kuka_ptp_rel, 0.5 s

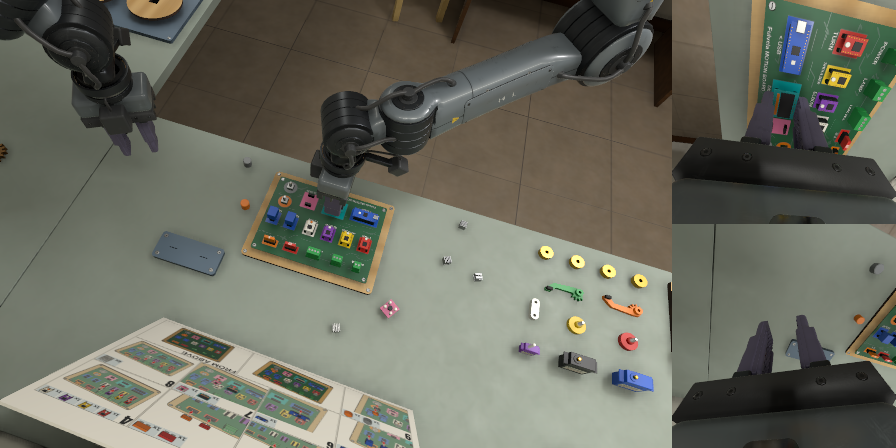R joints 6 59 -39 115 -73 -41 91, 274 -320 132, 0 0 -100, -50 86 0, 31. L joints -6 12 -52 96 -16 -82 -21, 219 1 44, 0 0 -100, 100 0 0, 27. Torso joints 625. Base. Camera 595 62 703, -45 -6 -89, -29 95 8

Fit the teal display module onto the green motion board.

R: PTP_REL {A1 -0.02, A2 0.04, A3 0.01, A4 0.06, A5 -0.03, A6 0.02, A7 0.05}
L: PTP_REL {A1 0.46, A2 0.13, A3 -0.53, A4 -1.51, A5 0.29, A6 1.39, A7 0.19}
L: GRIP(0.0)
